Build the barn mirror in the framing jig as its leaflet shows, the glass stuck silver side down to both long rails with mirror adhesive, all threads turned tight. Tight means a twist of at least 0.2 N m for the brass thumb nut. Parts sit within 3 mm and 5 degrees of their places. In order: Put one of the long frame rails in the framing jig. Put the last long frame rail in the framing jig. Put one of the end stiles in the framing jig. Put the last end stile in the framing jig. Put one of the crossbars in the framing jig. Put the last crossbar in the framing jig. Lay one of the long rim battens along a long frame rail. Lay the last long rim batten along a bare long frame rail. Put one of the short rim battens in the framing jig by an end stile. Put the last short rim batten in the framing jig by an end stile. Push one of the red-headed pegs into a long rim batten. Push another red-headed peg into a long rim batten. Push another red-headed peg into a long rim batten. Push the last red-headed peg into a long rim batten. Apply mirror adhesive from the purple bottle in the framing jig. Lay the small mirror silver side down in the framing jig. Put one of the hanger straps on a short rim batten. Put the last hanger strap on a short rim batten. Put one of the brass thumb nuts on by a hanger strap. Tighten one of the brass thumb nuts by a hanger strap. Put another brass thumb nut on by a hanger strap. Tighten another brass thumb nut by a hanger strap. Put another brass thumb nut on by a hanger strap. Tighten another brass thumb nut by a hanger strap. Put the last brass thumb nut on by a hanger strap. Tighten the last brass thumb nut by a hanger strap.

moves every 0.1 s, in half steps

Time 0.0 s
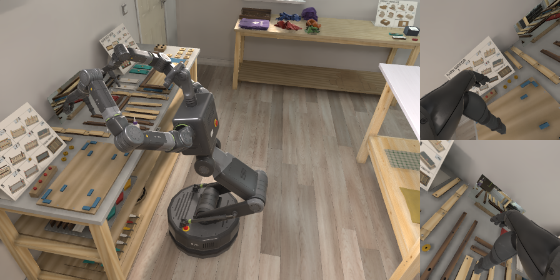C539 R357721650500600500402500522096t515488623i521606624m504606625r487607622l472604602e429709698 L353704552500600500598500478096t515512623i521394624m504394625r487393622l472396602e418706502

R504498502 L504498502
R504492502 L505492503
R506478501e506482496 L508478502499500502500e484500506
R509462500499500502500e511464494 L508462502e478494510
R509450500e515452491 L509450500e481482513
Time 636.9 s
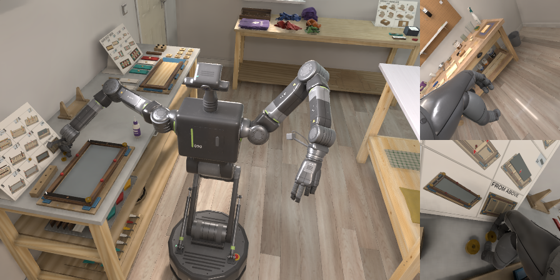C539 R308784567500600500425500566010t518529606i518565608m506545564r490538558l478541551e382700593 L583717438500600500548500588046t515484624i524423625m506423625r490460566l478461560e606647530

R501450498
R501434498
R503426499
R504426495500496500500
R504430491500484500500
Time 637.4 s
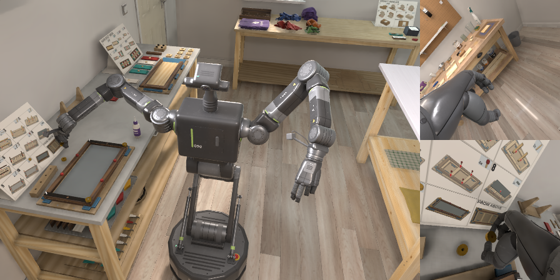C539 R308768566499600500424500564010t518529606i518565608m506545564r490538558l478541551e386696597 L583717438500600500548500588046t515484624i524423625m506423625r490460566l478461560e606647530

R507436485500474500500
R508454482500466500500
R509474480500464500500e524498524
R512484479500462500500e522504523
R512484479500460500500
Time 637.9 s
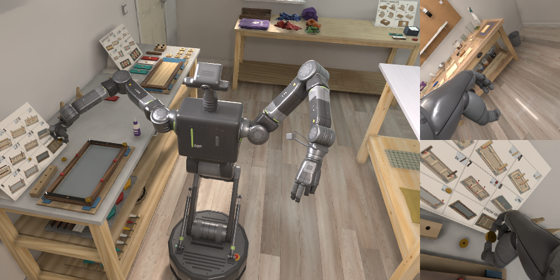C539 R310759562500600500407500537010t518529606i518565608m506545564r490538558l478541551e392693602 L583717438500600500548500588046t515484624i524423625m506423625r490460566l478461560e606646530

R511484481500462500500
R510484478500462500500
R510484478500462500500
R512484479500462500500
R511484481499460502500
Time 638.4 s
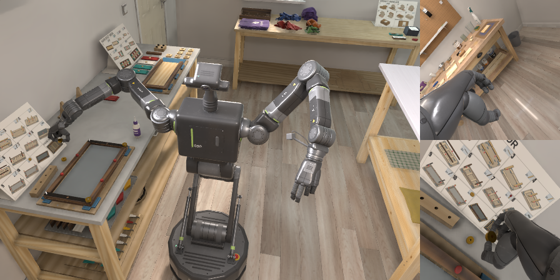C539 R313755557500600500400500502010t518529606i518565608m506545564r490538558l478541551e396693606 L583717438500600500548500588046t515484624i524423625m506423625r490460566l478461560e606646530

R511484481499462502500
R509484480500462500500
R510484478500462500500
R509484480500462500500
R511484481500462500500
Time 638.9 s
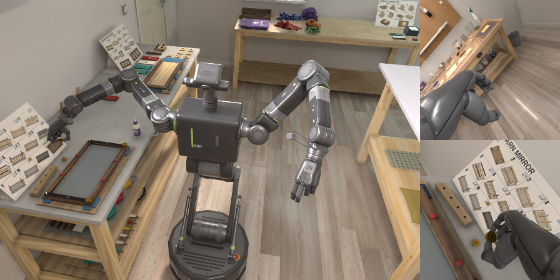C539 R315752553499600500404499471010t518529606i518565608m506545564r490538558l478541551e399694609 L583717438500600500548500588046t515484624i524423625m506423625r490460566l478461560e606646530

R512484479500460500500e503526508
R512484479500460500500
R510484478500460500500
R510484478500460500500
R509484480500462500500
